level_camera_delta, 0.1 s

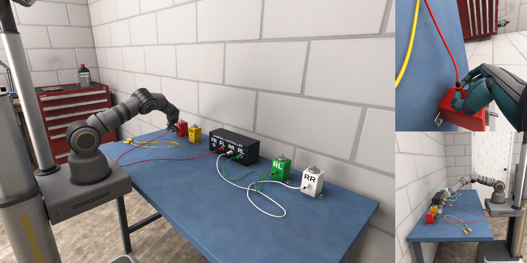R -145 487 1340, 41 84 36, -66 0 75, 4, tips 16 27 91, 16 49 92, 5 38 54. Base. Camera 526, -1 34 94, 100 2 0

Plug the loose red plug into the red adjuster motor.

R501500501500500500496t499504498i501496498m500500500 B500500500
